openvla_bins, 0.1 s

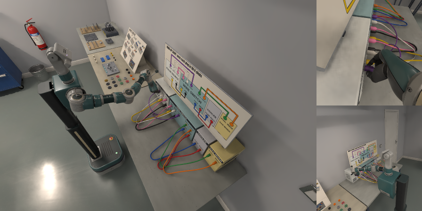R 2 -143 1450, 39 34 86, 27 85 -46, 3, tips 9 36 122, 15 63 126, 7 45 62, -10 43 56, -22 42 51. Base. Camera 1979, 1 -65 -76

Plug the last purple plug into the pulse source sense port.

127 128 128 128 128 128 0 124 113 134 125 146 137 128 128 128 128 128 128 128 128 128 128 128 128
